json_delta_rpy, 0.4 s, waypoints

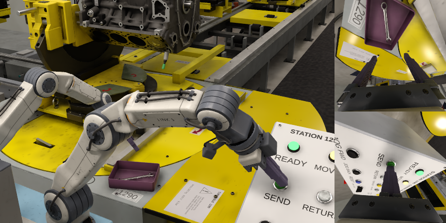R 350 -734 543, 47 -43 -77, 88 26 39, 0. L 863 -7 178, 36 -34 -87, 68 73 -1, 80. Camera -378 -872 1032, 79 44 -42, 49 -87 -1

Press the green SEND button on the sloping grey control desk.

{"right": {"position": {"x": -14.7, "y": 38.6, "z": 35.7}, "rotation": {"roll": 0.0, "pitch": -0.1, "yaw": 0.0}, "grip": 0.66}, "left": {"position": {"x": 0.1, "y": -0.1, "z": 0.1}}}
